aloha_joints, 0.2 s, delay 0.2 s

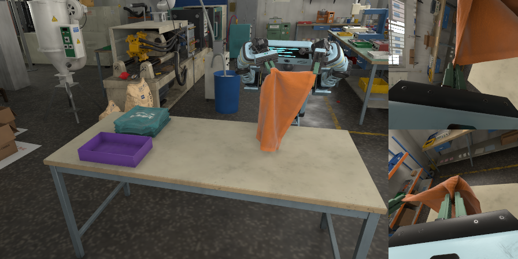R joints 152 13 -78 40 89 -62 20, 770 -107 458, 79 37 -49, 31 -93 -20, 10. L joints 152 11 -81 50 69 -63 -52, 768 89 455, 89 -16 -44, -44 0 -90, 3. Torso joints 299. Base. Camera 2165 -114 788, -87 -25 -43, -26 96 -3
[2.655, 0.197, -1.410, 0.875, 1.202, -1.107, -0.902, 0.02, 2.655, 0.223, -1.368, 0.706, 1.551, -1.083, 0.350, 0.09, 0.299, 0.000, 0.000, 0.000]

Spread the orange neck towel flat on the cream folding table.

[2.628, 0.064, -1.381, 0.581, 1.207, -0.991, -1.069, 0.00, 2.653, 0.012, -1.314, 0.261, 1.593, -1.014, 0.066, 0.06, 0.299, 0.000, 0.000, 0.000]
